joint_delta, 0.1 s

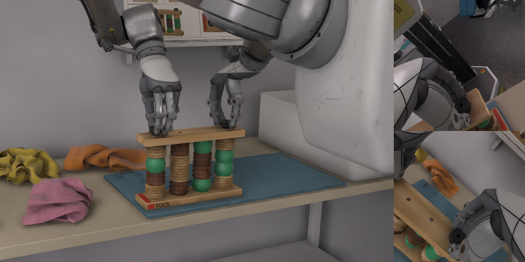R joints 110 38 -126 126 37 -54 128, 576 -24 982, 0 -1 -100, 99 14 0, 26, tips 15 30 134, 26 72 135, 6 73 136, -12 47 60. L joints 99 37 -123 68 -33 87 29, 580 141 982, 0 0 -100, 100 3 0, 27, tips 15 -29 134, 25 -72 135, 7 -73 136, -11 -46 60. Torso joints 764. Base. Camera -527 632 1288, 86 -45 -25, -46 -89 3

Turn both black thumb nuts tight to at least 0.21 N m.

R481560475469370690332507t499496500i500503500m500503500r500499500 L487548506534560427626506t500503500i500498500m500497500r500500500 T499 B500500500
